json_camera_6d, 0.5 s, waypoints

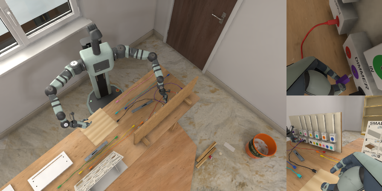R -460 215 1787, 41 -27 87, 83 50 -24, 15, tips 13 20 104, 13 59 105, 5 37 62, -8 34 55. L 224 65 2073, 8 99 14, -39 16 -91, 3, tips 14 -28 105, 13 -48 106, 5 -38 53, -9 -36 47. Base. Camera 1892, 5 -48 -88
{"right": {"position": [-0.460, 0.215, 1.787], "rotation": [0.373, -0.824, -0.427, 0.832, 0.500, -0.239], "gripper": 0.015, "thumb": [0.013, 0.020, 0.104], "index": [0.013, 0.059, 0.105], "middle": [0.005, 0.037, 0.062], "ring": [-0.008, 0.034, 0.055]}, "left": {"position": [0.224, 0.065, 2.073], "rotation": [0.918, -0.021, -0.397, -0.389, 0.164, -0.907], "gripper": 0.003, "thumb": [0.014, -0.028, 0.105], "index": [0.013, -0.048, 0.106], "middle": [0.005, -0.038, 0.053], "ring": [-0.009, -0.036, 0.047]}, "base": [0.000, 0.000, 0.000]}

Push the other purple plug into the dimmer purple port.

{"right": {"position": [-0.459, 0.216, 1.787], "rotation": [0.372, -0.824, -0.428, 0.832, 0.500, -0.239], "gripper": 0.015, "thumb": [0.012, 0.020, 0.104], "index": [0.013, 0.058, 0.105], "middle": [0.005, 0.036, 0.062], "ring": [-0.008, 0.034, 0.055]}, "left": {"position": [0.226, 0.063, 2.075], "rotation": [0.919, 0.060, -0.390, -0.395, 0.157, -0.905], "gripper": 0.000, "thumb": [0.014, -0.036, 0.102], "index": [0.015, -0.040, 0.103], "middle": [0.005, -0.038, 0.053], "ring": [-0.008, -0.036, 0.048]}, "base": [0.000, 0.000, 0.000]}
